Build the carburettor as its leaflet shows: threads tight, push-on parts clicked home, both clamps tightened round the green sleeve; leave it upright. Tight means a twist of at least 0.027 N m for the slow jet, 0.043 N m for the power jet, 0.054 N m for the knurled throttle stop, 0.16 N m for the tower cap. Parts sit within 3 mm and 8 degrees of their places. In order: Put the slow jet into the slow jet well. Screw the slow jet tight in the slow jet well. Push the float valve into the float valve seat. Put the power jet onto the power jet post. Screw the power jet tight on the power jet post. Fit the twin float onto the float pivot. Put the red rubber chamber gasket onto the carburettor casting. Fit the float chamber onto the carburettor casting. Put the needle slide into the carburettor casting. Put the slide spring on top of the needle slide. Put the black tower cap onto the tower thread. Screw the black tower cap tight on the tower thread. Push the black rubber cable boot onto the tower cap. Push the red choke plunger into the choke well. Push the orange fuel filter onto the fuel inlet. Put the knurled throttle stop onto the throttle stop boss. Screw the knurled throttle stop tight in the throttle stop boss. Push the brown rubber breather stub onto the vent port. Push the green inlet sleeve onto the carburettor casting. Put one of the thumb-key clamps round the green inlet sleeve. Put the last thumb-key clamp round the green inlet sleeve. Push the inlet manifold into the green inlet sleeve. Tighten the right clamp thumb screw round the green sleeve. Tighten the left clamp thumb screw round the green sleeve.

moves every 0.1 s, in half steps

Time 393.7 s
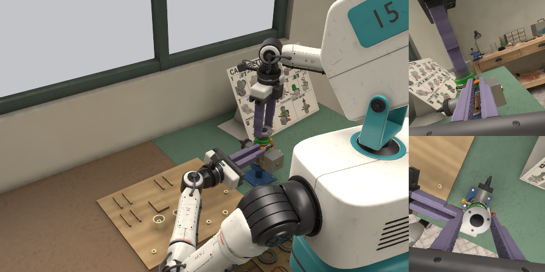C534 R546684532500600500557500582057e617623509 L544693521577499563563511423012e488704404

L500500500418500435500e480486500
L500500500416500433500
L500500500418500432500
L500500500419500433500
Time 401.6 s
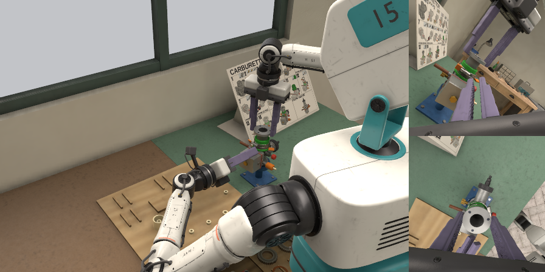C534 R546684532500600500583500444057e617621508 L538692516577500564540423451012e478697398

R500498500500580500500 L500500500432500443500
R500498500500576500500 L500500500432500443500
R500498500500562500500 L500500500444500454500
R500500500500548500500 L501500501460500467500
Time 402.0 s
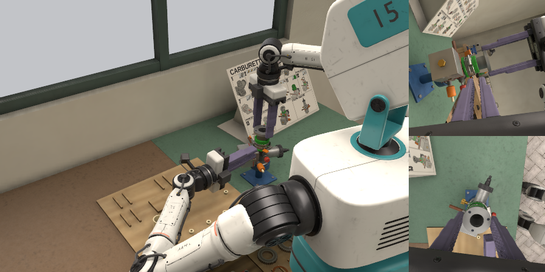C534 R546684532500600500543500410057e617618508 L538692516577500564505400493012e474692399

R500500500500526500500 L511508506476500481500
L520516512
L522516512
L520514509501498501500
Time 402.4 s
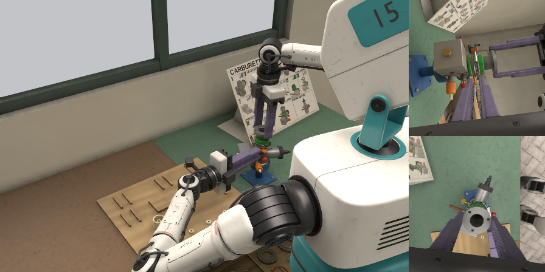C534 R546684532500600500537500407057e617618507 L542695518577500564500400500012e475693401

L511510506
L504504501
hold
hold
L507500507497498500500
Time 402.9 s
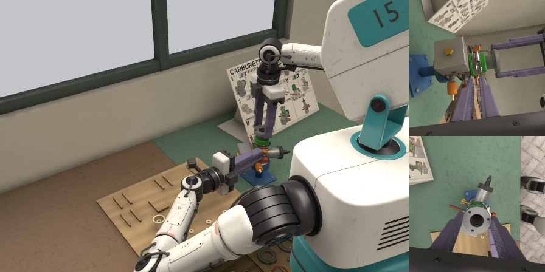C534 R546684531500600500537500407057e617618507 L543696519576500565500400499012e476694401

L514498512497496500500
L515498513
L513500510
L507500507
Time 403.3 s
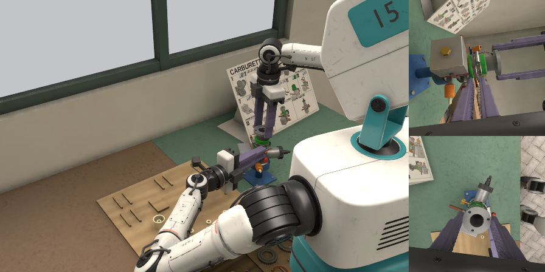C534 R546684531500600500537500407057e617618507 L546695521575500566500400501012e476694404

hold
hold
L500502500500500500488
hold
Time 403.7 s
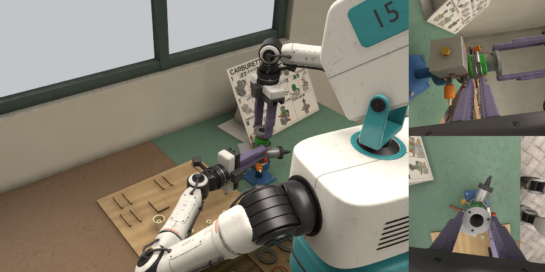C534 R546684531500600500537500407057e617618507 L547696522575500566500400501012e477694404

L500500500
hold
hold
hold
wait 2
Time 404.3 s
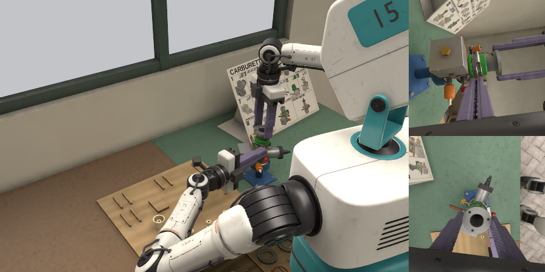C534 R546684531500600500537500407057e617618507 L547695522575500566500400501003e477694404

L503500494513502510500
L504500490528504523500
L504498493550502543500
L503500494571502559500
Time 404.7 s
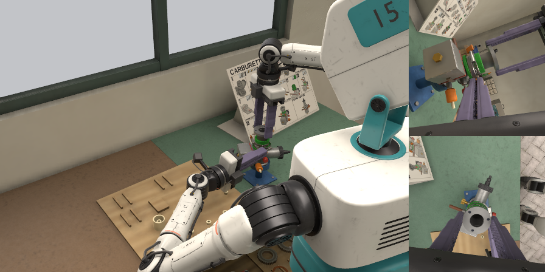C534 R546684531500600500537500407057e617618507 L547695521575501566519404479003e478696403

L503500494581504567500
R500500503 L504500496581502569500
L504500496581502569500
L504500496581502569500
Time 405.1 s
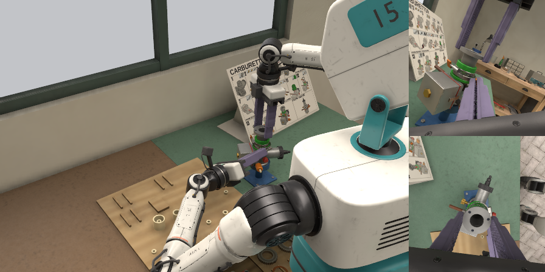C534 R546684531500600499537499407057e617618507 L547695521575500566558454433003e484701402

L504500496582502568500
L504500496582502568500
L503500497581502569500
L503500497581502569500
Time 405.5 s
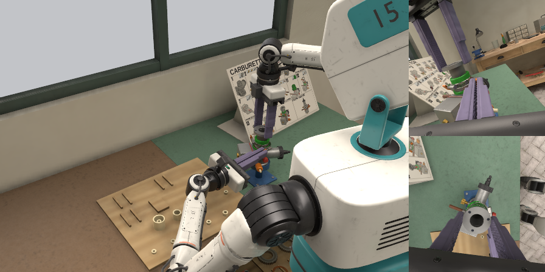C534 R546684531500600499537499407057e617618507 L547695521575500566562532429003e490705402

L503500497581502569500
L503500497581502569500
L503500497581502569500
L503500497578502567500
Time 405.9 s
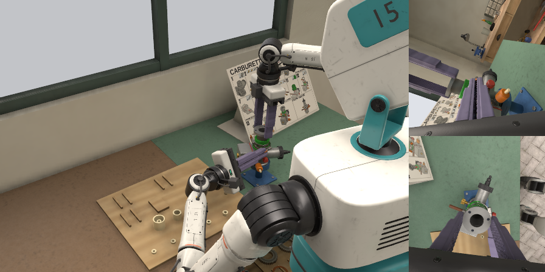C534 R546684531500600499537499407057e617618507 L547695521575500566527591468003e495708402

L500500503560502551500
L496500507538502530510
L496498507518502516509
hold
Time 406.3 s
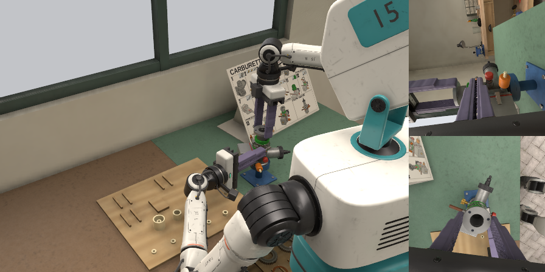C534 R546684532500600499537499407057e617618507 L546695522576500565500600499003e497709404

hold
L499500499497500497500
L493500496489500488500
L489500491474500475500
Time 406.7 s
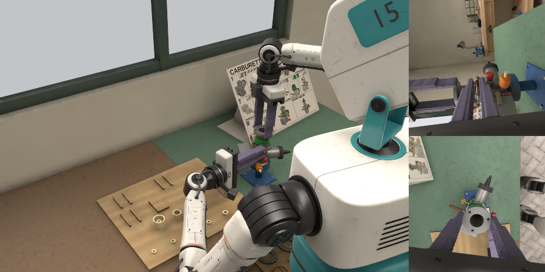C534 R546684531500600499537499407057e617618507 L546695521576500565502600497012e496708403

L490502493448500458500
L497502497429500441500
L500500500422500433500
L500500500418500432500
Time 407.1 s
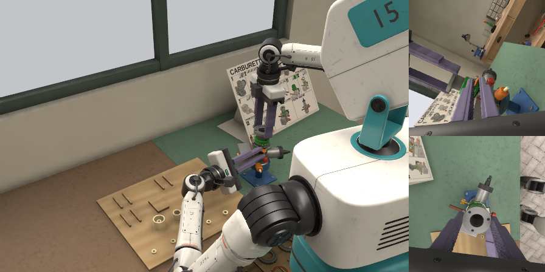C534 R546684532500600499537499407057e617618507 L544696520576500565541577451012e492706402

L499500501418500432500
L500500500421500432500
L500500500419500431500
L500498500419500431500
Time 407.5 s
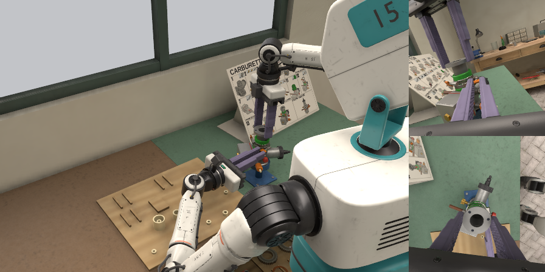C534 R546684532500600499537499407057e617618507 L544696520576500565564517425012e487703402

L499500501419500433500
L500500500419500433500
L500500500419500431500
L500500500419500431500
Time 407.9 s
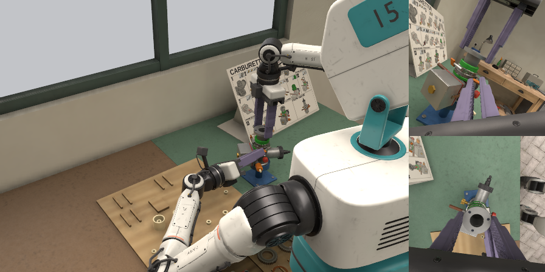C534 R546684532500600499537499407057e617618507 L544695520576500565547432444012e481699402

L499500501418500432500
L501500501422500436500
L507500504442500451500
L511500509464500468500
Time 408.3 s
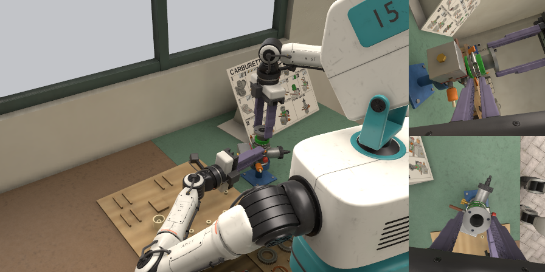C534 R546684532500600499537499407057e617618507 L545695521576500565506400492012e476694404

L507502507482500487500
L501500504494500497500
L500500500
L500500500500500500488
hold
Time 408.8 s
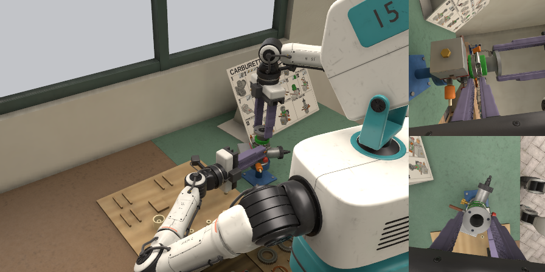C534 R546684532500600499537499407057e617618507 L546695522576500565500400501012e476693405

hold
hold
hold
hold
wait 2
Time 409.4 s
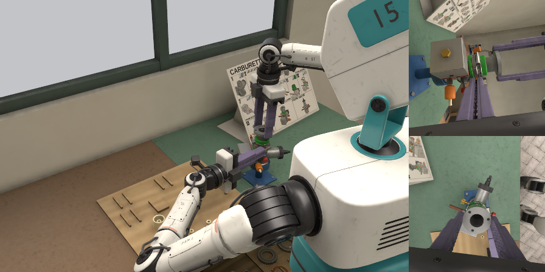C534 R546684532500600499537499407057e617618507 L546695522576500565500400501003e476693405

L504500496513500510500
L509500492529500525500
L507500493552500542500
L504500496571500559500
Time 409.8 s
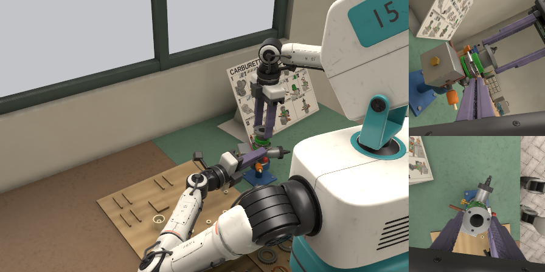C534 R546684531500600500537500407057e617618507 L547695521576500565524407472003e478695404

L504500496579502568500
L503500497581502569500
L503500497582502568500
L503500497582502568500
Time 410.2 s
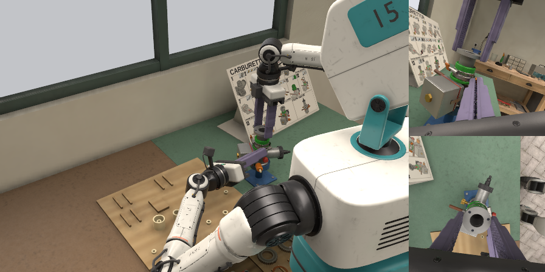C534 R546684531500600499537499407057e617618507 L547695521576500565561463430003e484700403

L503500497582502568500
L503500497581502569500
L503500497579502568500
L503500497581502567500
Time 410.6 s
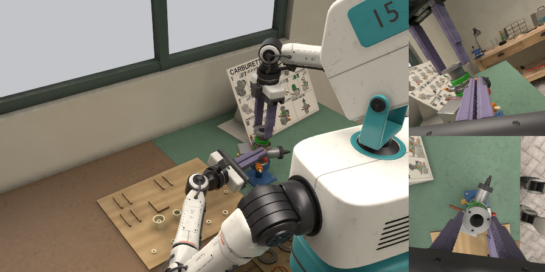C534 R546684531500600499537499407057e617618507 L547695521576501566562532428003e489705402

L504500496582502568500
L504500496581502569500
L504498496581502569500
L503498497578502567500
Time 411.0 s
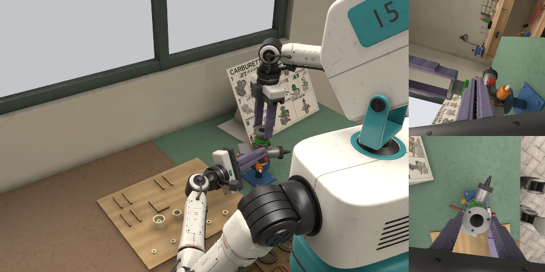C534 R546684531500600500537500407057e617618507 L546695521575501566521595475003e495708402

L500500500560504551500
L497500506538504530510
L497498506520502515509
hold
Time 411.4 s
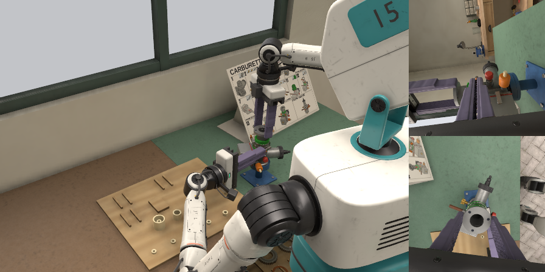C534 R546684532500600499537499407057e617618507 L546695522576500565500600500012e497708404

hold
L500502500496500499500
L493502496486500488500
L489500491472500477500
